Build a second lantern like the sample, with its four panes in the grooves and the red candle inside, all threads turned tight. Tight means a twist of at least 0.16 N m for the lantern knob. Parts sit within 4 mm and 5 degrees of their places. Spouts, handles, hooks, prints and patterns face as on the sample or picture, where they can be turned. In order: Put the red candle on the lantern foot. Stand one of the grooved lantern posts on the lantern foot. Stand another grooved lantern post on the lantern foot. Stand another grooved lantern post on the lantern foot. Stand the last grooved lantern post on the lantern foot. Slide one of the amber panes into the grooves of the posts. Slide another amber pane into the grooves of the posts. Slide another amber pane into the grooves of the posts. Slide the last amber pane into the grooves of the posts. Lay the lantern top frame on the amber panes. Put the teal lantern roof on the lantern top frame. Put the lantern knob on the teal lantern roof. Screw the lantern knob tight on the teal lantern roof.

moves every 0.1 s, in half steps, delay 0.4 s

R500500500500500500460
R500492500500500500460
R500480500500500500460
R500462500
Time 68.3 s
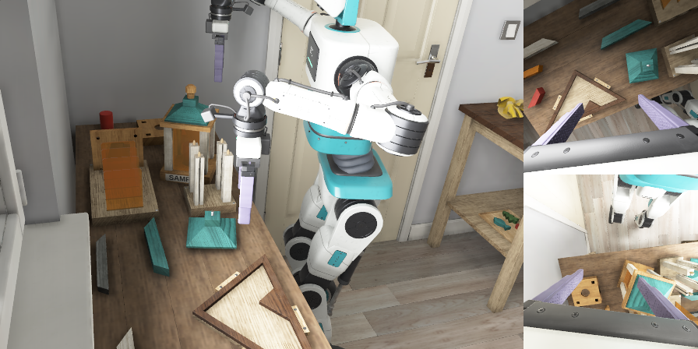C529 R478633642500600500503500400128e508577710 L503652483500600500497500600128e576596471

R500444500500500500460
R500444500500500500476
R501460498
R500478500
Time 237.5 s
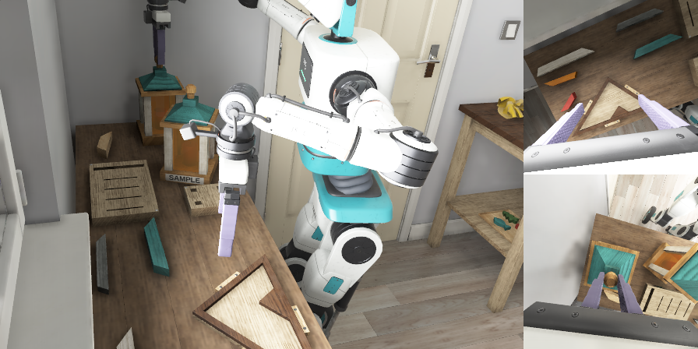C529 R426635668500600500541500409030e500573676 L494647450494600500494500600128e571596440

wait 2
R500500500500496500500
R500500500500474500500
R500500500500450500500
R500500500500424500500
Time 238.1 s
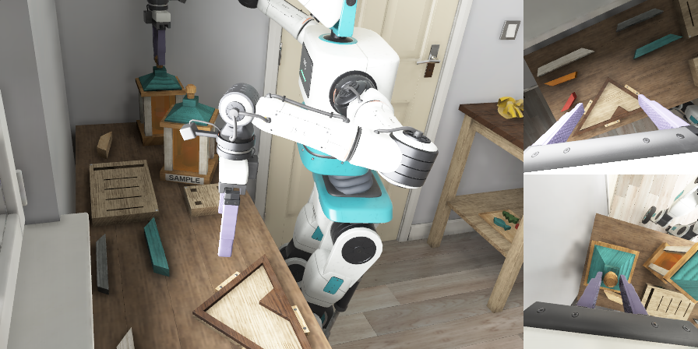C529 R426635668500600500541500409040e500573676 L494647450494600500494500600128e571596440

R500500500500404500500
R500500500500394500500
R500500500500392500500
R500500500500392500500
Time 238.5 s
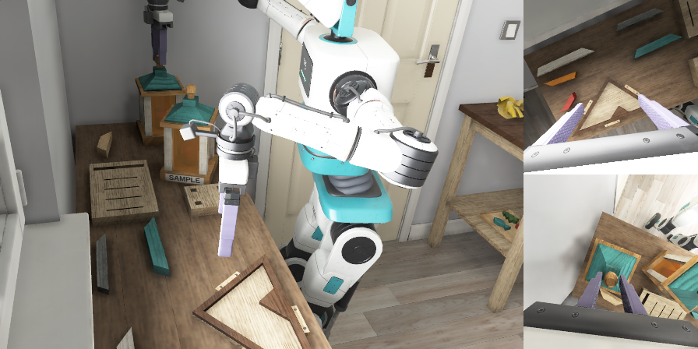C529 R426635668500600500558500418040e500574677 L494647450494600500494500600128e571596440

R500500500500392500500
R500500500500394500500
R500500500500394500500
R500500500500392500500e502500501
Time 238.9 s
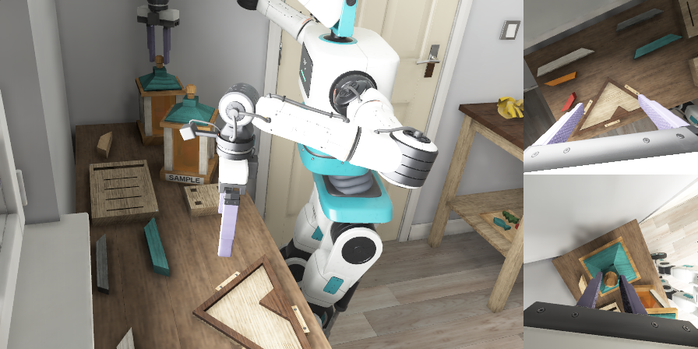C529 R426635668500600500598500481040e500575677 L494647450494600500494500600128e571596440

R500502500500392500500
R498500499499392502500
R500500500500392500500
R500500500500394500500
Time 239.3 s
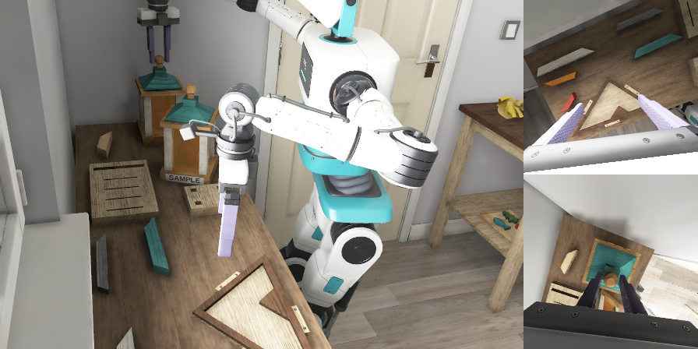C529 R426635668500600500581500558040e500577678 L494647450494600500494500600128e571596440

R500500500500394500500
R500500500500392500500
R500500500500392500500
R500500500500394500500
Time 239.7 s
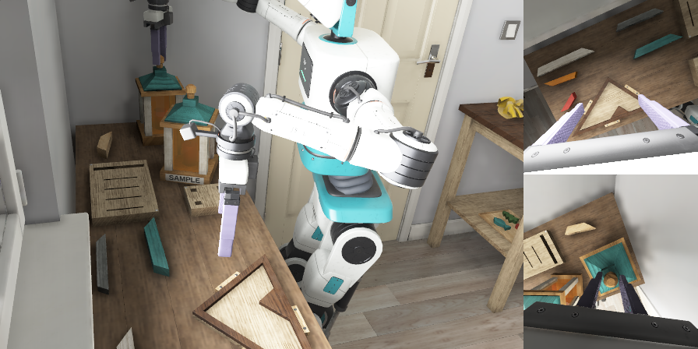C529 R426635668500600500513500599040e500578679 L494647450494600500494500600128e571596440

R500500500500392500500e498500499
R500500500500392500500
R500498500500394500500
R500500500500394500500
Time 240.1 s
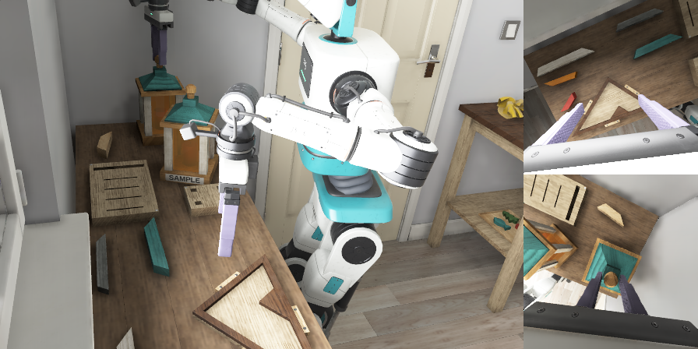C529 R426635668500600500445500584040e500579679 L494647450494600500494500600128e571596440

R500500500500396500500
R500502500501412498500
R500502500501434498500
R500500500500464500500
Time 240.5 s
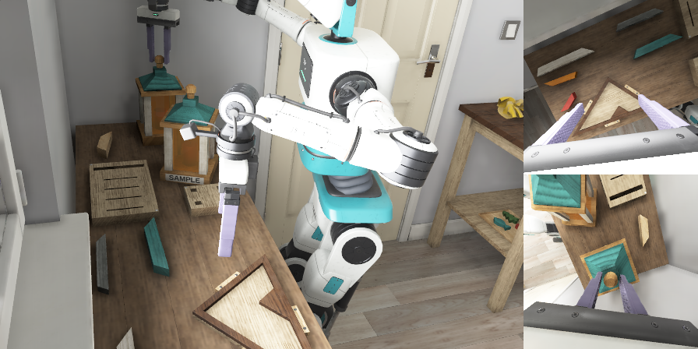C529 R426635668500600500400500508040e499580679 L494647450494600500494500600128e571596440

hold
hold
hold
R500500500500500500460
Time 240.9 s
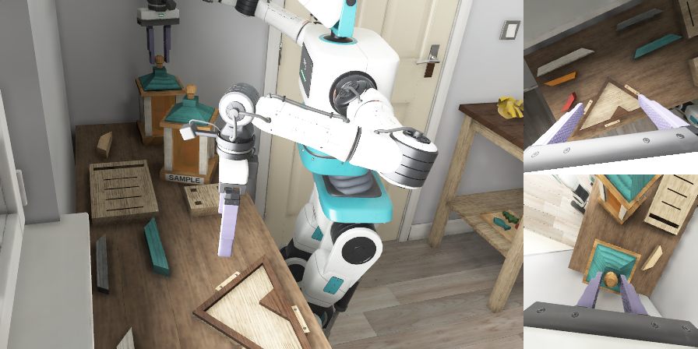C529 R426635668500600500416500446040e499581679 L494647450494600500494500600128e571596440

hold
hold
hold
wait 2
R500500500500504500500
